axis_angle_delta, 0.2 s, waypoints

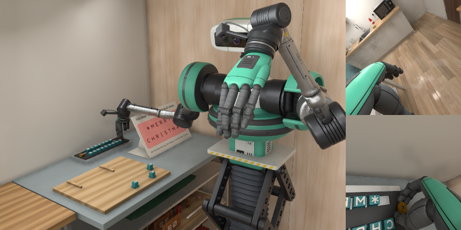R -107 -799 38, 0 1 -100, -59 -81 -1, 20, tips 17 30 124, 24 64 124, 7 66 124, -10 43 56, -22 42 51. L 562 249 494, 0 0 -100, -100 0 0, 96, tips 15 12 123, 21 -106 124, 4 -106 125, -13 -107 122, -28 -104 102. Base. Camera 1192 578 728, -75 -59 -29, -61 79 -3

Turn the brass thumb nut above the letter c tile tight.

right position: -0.1 0.0 0.0; rotation: -0.02 -0.01 1.00 22.0; gripper: 2.4; thumb: -0.1 -0.2 0.0; index: 0.0 0.2 0.0; middle: 0.0 0.2 0.0; ring: 0.0 0.0 0.0; little: 0.0 0.0 0.0
left position: -0.1 -0.1 0.1
base: 0.0 0.0 0.0
